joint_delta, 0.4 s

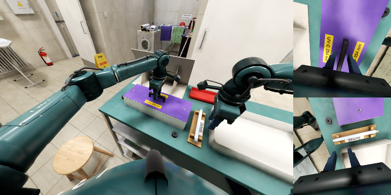R joints 119 61 -113 129 -78 84 -1, 346 -232 143, 0 -1 -100, 91 -42 0, 35. L joints 85 2 -80 61 80 -96 122, 534 -27 101, 1 0 -100, -90 45 -1, 35. Torso joints 391. Base. Camera 113 5 466, 74 5 -67, 6 -100 0

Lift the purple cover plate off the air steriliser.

L500500500501500500500465
